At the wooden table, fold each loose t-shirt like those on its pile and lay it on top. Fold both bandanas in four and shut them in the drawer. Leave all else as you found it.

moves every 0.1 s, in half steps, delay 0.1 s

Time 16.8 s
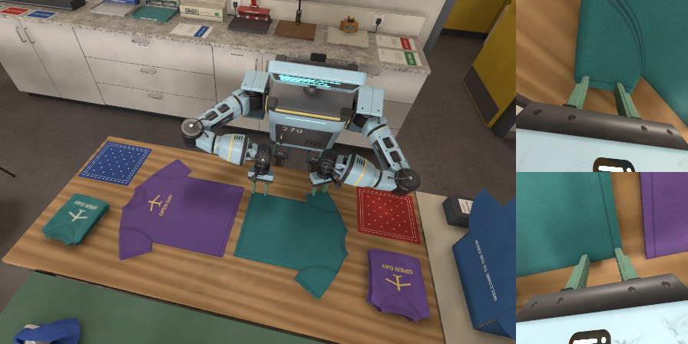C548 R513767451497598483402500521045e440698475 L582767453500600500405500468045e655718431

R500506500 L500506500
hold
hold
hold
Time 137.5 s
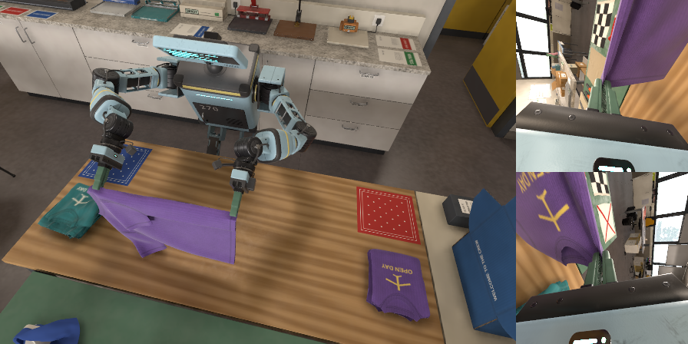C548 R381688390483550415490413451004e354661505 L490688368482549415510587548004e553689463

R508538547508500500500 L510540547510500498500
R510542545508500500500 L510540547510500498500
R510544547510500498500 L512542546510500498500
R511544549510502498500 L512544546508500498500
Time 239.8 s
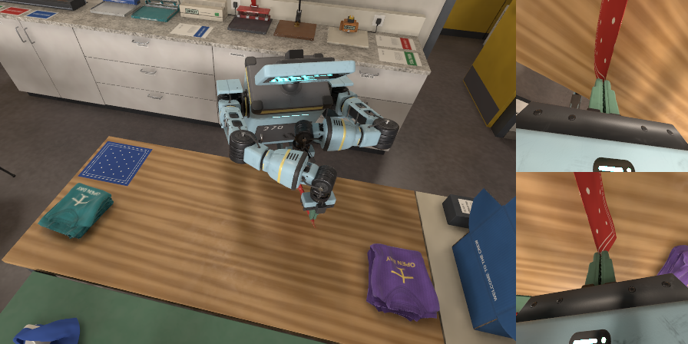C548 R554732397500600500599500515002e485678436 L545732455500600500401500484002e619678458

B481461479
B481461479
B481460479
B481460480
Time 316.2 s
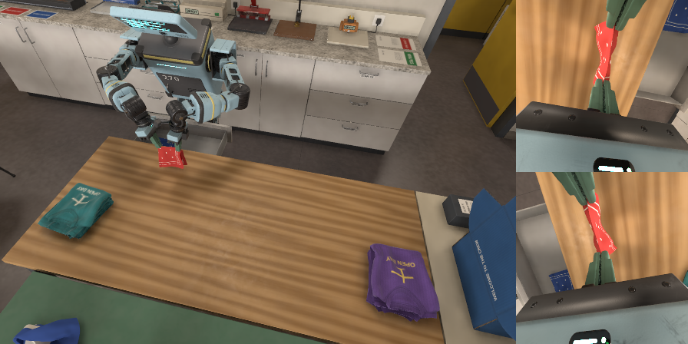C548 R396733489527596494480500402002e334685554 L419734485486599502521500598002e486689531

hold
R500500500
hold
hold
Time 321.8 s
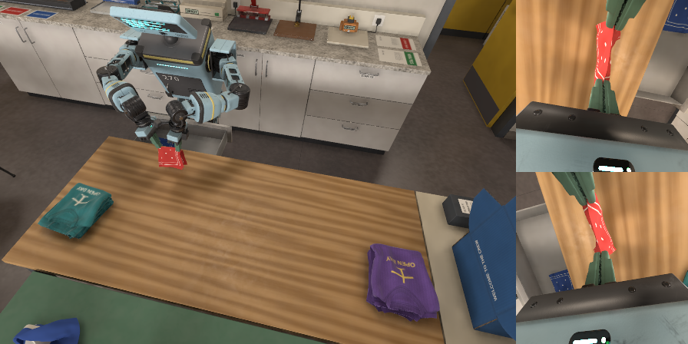C548 R396733489527596494480500402002e334685554 L419734485486599503521500598002e486689531

hold
hold
hold
hold
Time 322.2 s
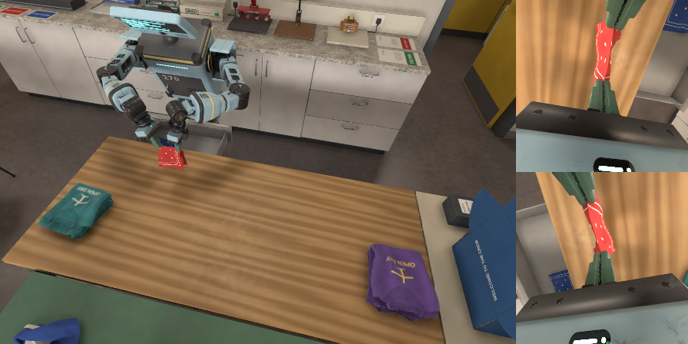C548 R396733489527596494480500402002e334685554 L419734485486599503521500598002e486689531

hold
hold
hold
hold
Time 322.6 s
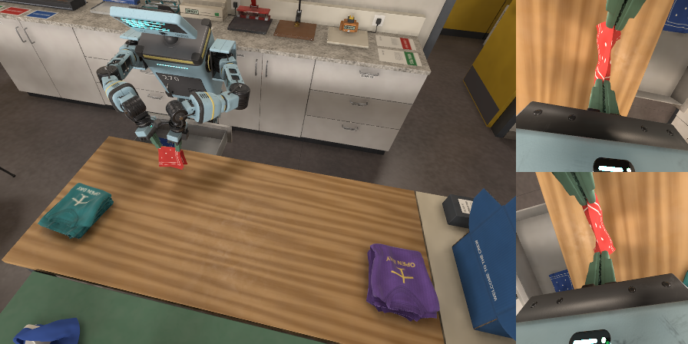C548 R396733489527596494480500402002e334685554 L419734485486599503521500598002e486689531

hold
hold
hold
hold
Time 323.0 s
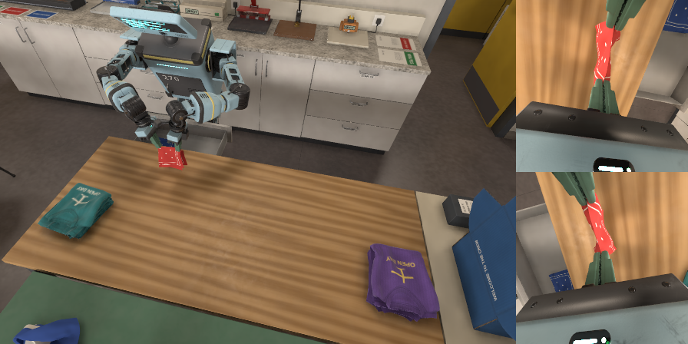C548 R396733489527596494480500402002e334685554 L419734485486599503521500598002e486689531

hold
hold
hold
hold
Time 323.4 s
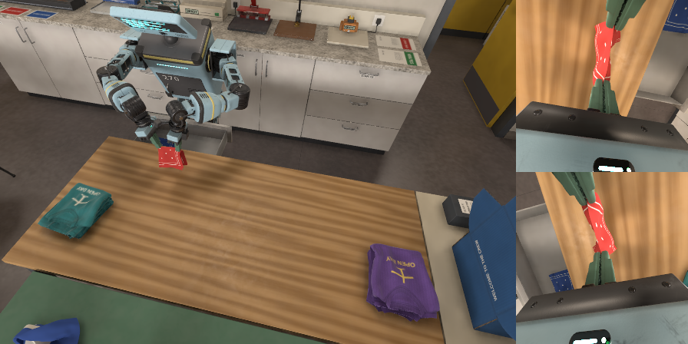C548 R396733489527596494480500402002e334685554 L419734485486599503521500598002e486689531

hold
hold
hold
hold
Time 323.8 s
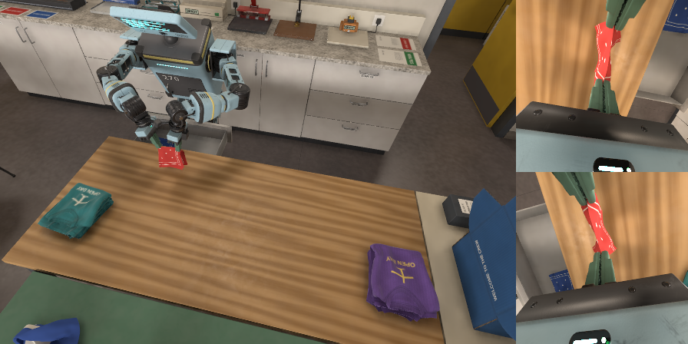C548 R396733489527596494480500402002e334685554 L419734485486599503521500598002e486689531

hold
R505500515 L503500516
R509498531 L509500531
R511498541 L513498542
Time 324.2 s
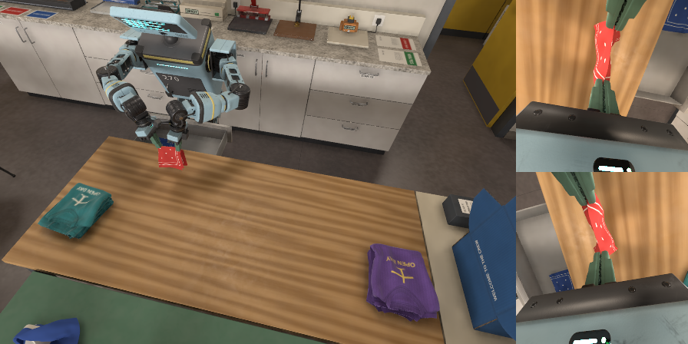C548 R397733491527596494480500402002e332685554 L419734487486599502521501598002e489690532

R514498548 L515498550
R516498556e468492505 L516498556
R517498560e469488507 L517498560
R518498564 L518500564
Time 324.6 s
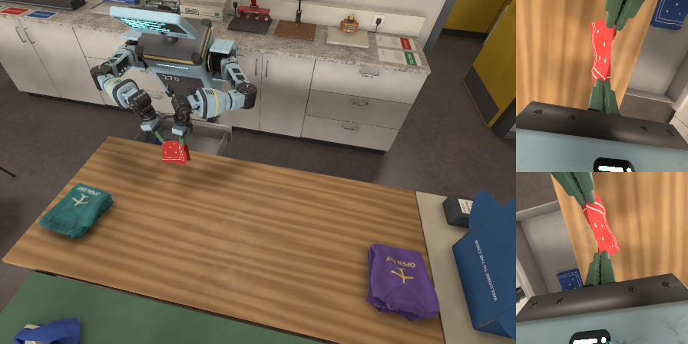C548 R400733503527596494480499402002e324684555 L423733498486599502521501598002e498690535

R518500568 L520500567
R518506566 L520504567e541496522
R518508566 L518508566
R517514562 L517514562
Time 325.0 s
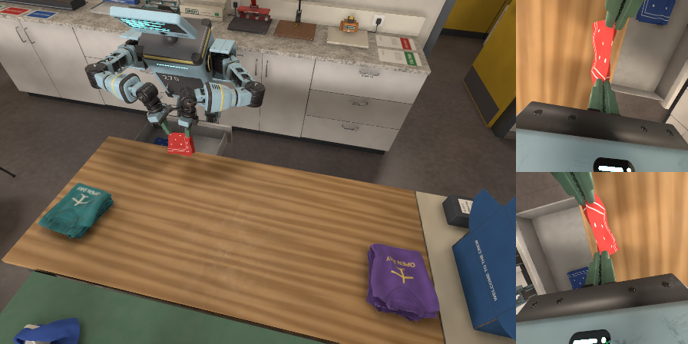C548 R404733518527596494480500402002e320683556 L427734513486599502521501598002e507690540

R516518558e494500501 L516518558
R515520552e496498501 L515520552
R512520547 L512520547
R510518539 L510518539
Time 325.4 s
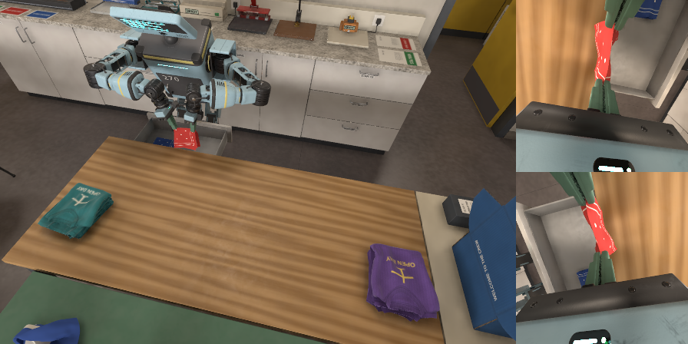C548 R407737530527596494480500402002e319684556 L430738525486599503521500598002e512693544

R509516531 L509516531
R504510518 L506510519
R501504506500500500500
R500500500
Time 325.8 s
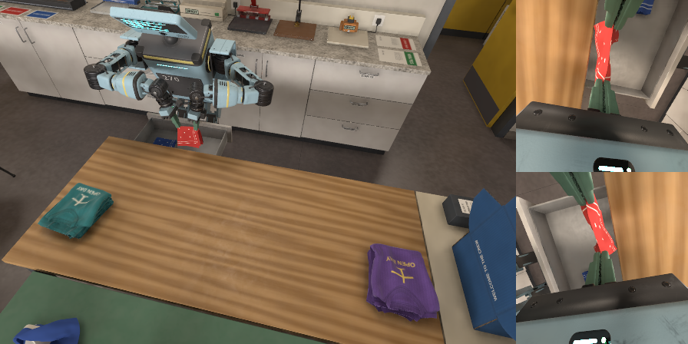C548 R409740536527596494480500402002e319685556 L432740531486599503521500598002e514694545

L500500498500500498500
hold
hold
hold
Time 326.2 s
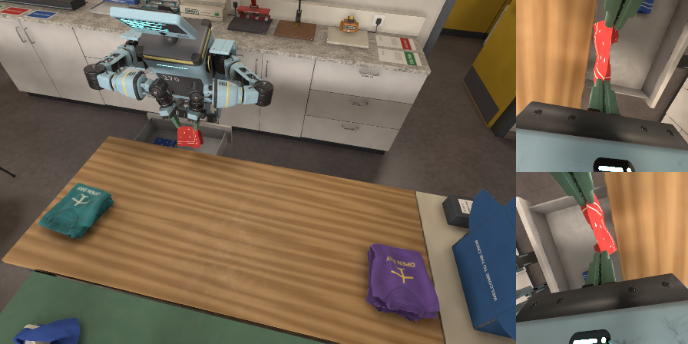C548 R409740536527596494480500402002e319685556 L432740531487599503521500598002e514694545

R500508500 L500508500
R500516498498500500500 L500518498
R500522498 L500522498498500500500
R500524498 L500524498
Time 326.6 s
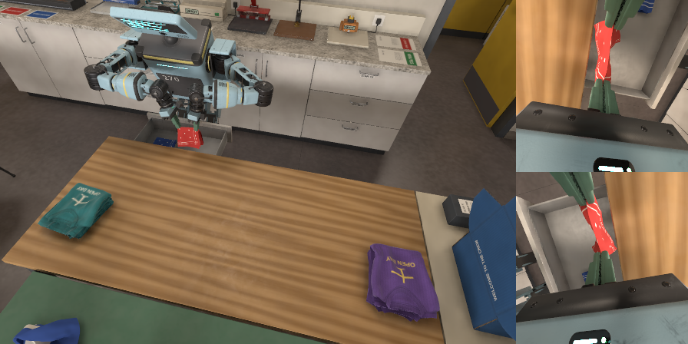C548 R409742535527596494480499402002e319686556 L432743531487599503521500598002e514695545

R500526498498502500500 L500526498498500500500
R500528498 L500528498
R500530498498500500500 L500528498498500500500e505506503
R500532498496500501500 L500532498496500501500e503506503
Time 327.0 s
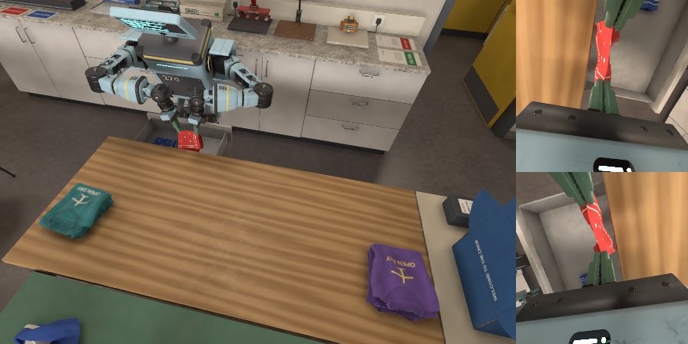C548 R409748535527596493479498402002e319690556 L431749531486599501521502598002e514697546

R500532498496500501500 L499532496
R499534496494500501500 L499534496494500501500
R499534494492500502500 L499534494490500502500
R499534494488500502500 L499534494488500502500
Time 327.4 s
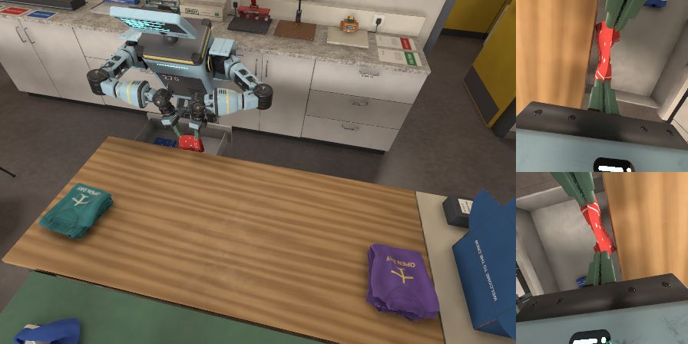C548 R409756534526596489479494402002e320693556 L431756530486599497521506598002e515700546

R498536492486500503500e506506499 L498536492487500505500
R498536490486500503500 L498536492486500503500
R498536490484500503500 L498536492484500503500
R498538492484500503500 L498538492484500503500
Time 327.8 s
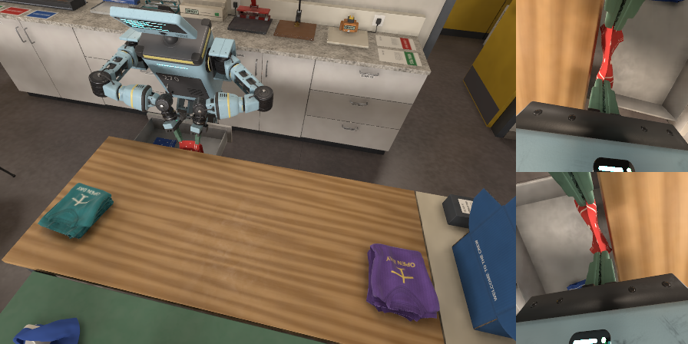C548 R408764533524595480480484403002e321696556 L431764528483598488521516597002e516704548

R500538498486500503500 L500540498486500503500
R501538504488500502500 L501538504488500502500
R504534518492500502500 L503532516492498502500
R506526529496500501500 L506524527
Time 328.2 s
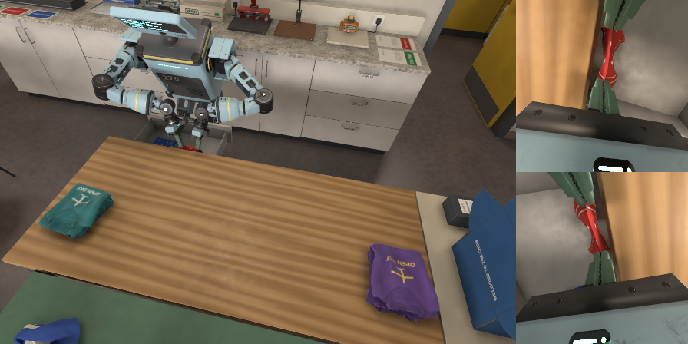C548 R408772533522593470480475405002e323700556 L431773528482596478520525595002e517709550

R508520537496500501500 L508520537498500500500
R508516539e512510499 L511516541496500501500
R508516539e512510499 L509516541
R508518537e512514499 L508520537
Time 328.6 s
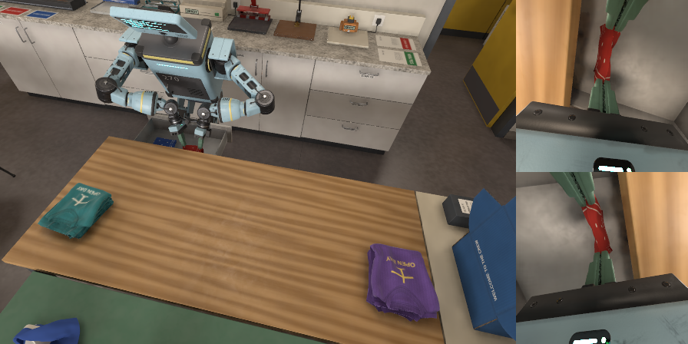C548 R410777541522592469480473406002e325703556 L433777537481595476520528594002e519712553

R507524535 L507526533e506508507
R507528531 L507528531502500500500
R506530529 L506528529
R506530529502500500500 L506528529
